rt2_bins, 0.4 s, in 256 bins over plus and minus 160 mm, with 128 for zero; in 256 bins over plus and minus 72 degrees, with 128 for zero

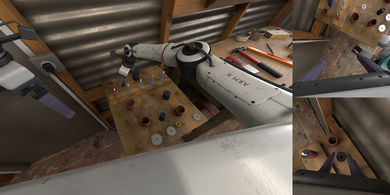R 645 51 788, 17 37 -91, 90 -43 0, 51. L 370 250 989, 0 0 -100, -64 -77 0, 128. Base. Head -12 55. Camera 141 -15 1276, 56 -12 -82, -21 -98 0

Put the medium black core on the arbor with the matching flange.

0 128 128 128 128 128 128 203 128 128 128 128 128 128 0 128 128 128 128 128
